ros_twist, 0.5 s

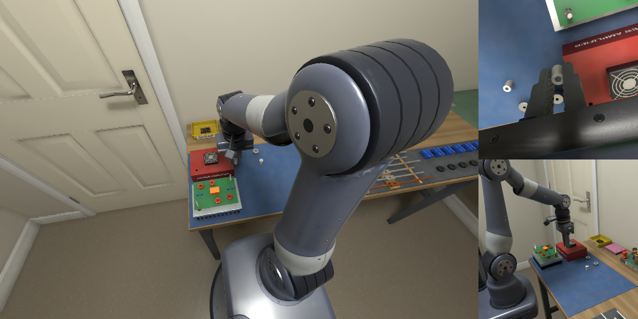R 401 89 107, 1 -1 -100, -1 100 -1, 13. Base. Camera 14 141 624, 60 -10 -80, -17 -99 0

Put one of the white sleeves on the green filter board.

twist: {linear: {x: -0.151, y: 0.161, z: 0.059}, angular: {x: 0.00, y: 0.00, z: 0.00}}
gripper: {position: 0.009}
cmd_vel: {linear: {x: 0.000, y: 0.000}, angular: {z: 0.000}}
